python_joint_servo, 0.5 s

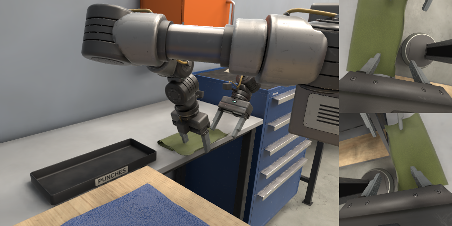R joints 88 35 -116 125 -27 -14 -99, 407 -50 882, 5 64 -76, 100 -8 0, 80. L joints 94 31 -112 123 -50 -5 83, 418 105 881, -3 -37 -93, -100 7 0, 80. Torso joints 723. Base. Camera -32 780 1267, 60 -72 -33, -76 -65 3
right.servo_j([1.543, 0.605, -2.016, 2.189, -0.472, -0.240, -1.723])
right.gripper.move(0.080)
left.servo_j([1.647, 0.544, -1.949, 2.139, -0.865, -0.084, 1.452])
left.gripper.move(0.080)
torso.move(0.723)
base.move(0.000, 0.000, 0.000)

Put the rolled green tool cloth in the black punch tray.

right.servo_j([1.625, 0.625, -2.020, 2.159, -0.483, -0.140, -1.698])
left.servo_j([1.702, 0.557, -1.928, 2.085, -0.887, 0.016, 1.427])
torso.move(0.722)
